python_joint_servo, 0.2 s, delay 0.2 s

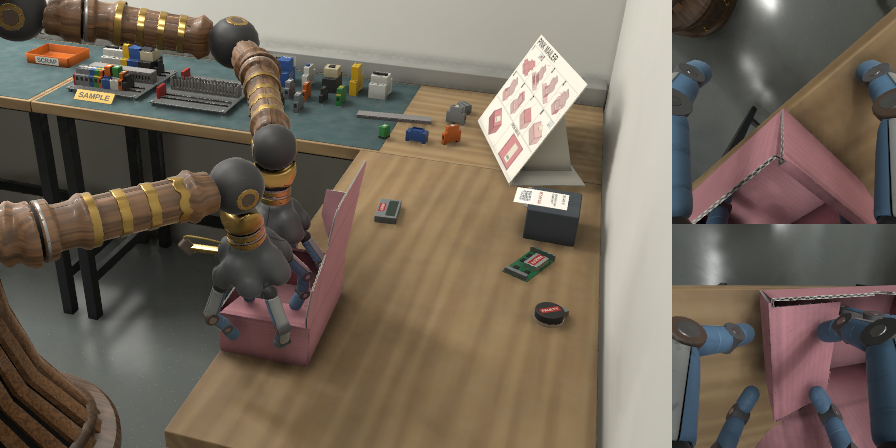R joints 37 80 -90 87 88 -77 2, 768 -119 929, 3 24 -97, 68 70 20, 95, tips 0 -57 178, 61 1 179, 0 58 178, -57 0 179. L joints 29 82 -99 90 82 -82 -25, 714 75 868, 0 1 -100, -4 100 1, 195, tips 0 110 179, 110 0 179, 0 -111 179, -110 0 179. Torso joints 315. Base. Camera 1182 -1115 1707, -25 84 -49, 96 29 2
right.servo_j([0.652, 1.402, -1.571, 1.518, 1.533, -1.351, 0.037])
right.gripper.move(0.095)
right.move_thumb(0.000, -0.057, 0.178)
right.move_index(0.061, 0.001, 0.179)
right.move_middle(0.000, 0.058, 0.178)
right.move_ring(-0.057, 0.000, 0.179)
left.servo_j([0.499, 1.428, -1.726, 1.570, 1.424, -1.423, -0.433])
left.gripper.move(0.195)
left.move_thumb(0.000, 0.110, 0.179)
left.move_index(0.110, 0.000, 0.179)
left.move_middle(0.000, -0.111, 0.179)
left.move_ring(-0.110, 0.000, 0.179)
torso.move(0.315)
base.move(0.000, 0.000, 0.000)

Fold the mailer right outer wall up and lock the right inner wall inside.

right.servo_j([0.527, 1.453, -1.642, 1.453, 1.466, -1.443, 0.118])
right.gripper.move(0.041)
right.move_thumb(0.000, -0.031, 0.172)
right.move_index(0.024, 0.000, 0.169)
right.move_middle(0.000, 0.024, 0.169)
right.move_ring(-0.024, 0.000, 0.169)
left.servo_j([0.475, 1.427, -1.735, 1.531, 1.443, -1.448, -0.448])
left.gripper.move(0.186)
left.move_middle(-0.003, -0.103, 0.182)
left.move_ring(-0.106, -0.003, 0.181)
base.move(0.000, 0.000, -0.001)
